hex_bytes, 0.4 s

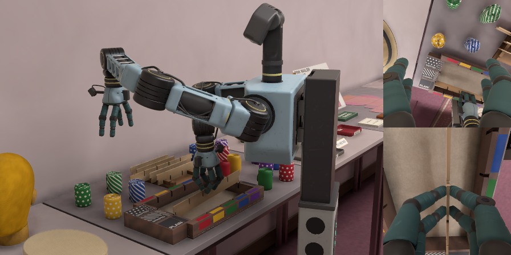R 46 633 1616, 7 100 3, 78 -4 -63, 0, tips 19 -6 130, 19 9 131, -19 8 131, -19 -7 130. L -247 420 1609, 0 100 0, 33 0 95, 112, tips 19 66 131, 19 -66 131, -19 -66 131, -19 66 131. Base. Camera 1536, 0 25 97, 100 2 0

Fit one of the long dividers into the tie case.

7C77FE8C77FB77D7FDFFF8008008008008008008008008008008008007FE8047FE800800800000800800800800800800800800800800800800800800800
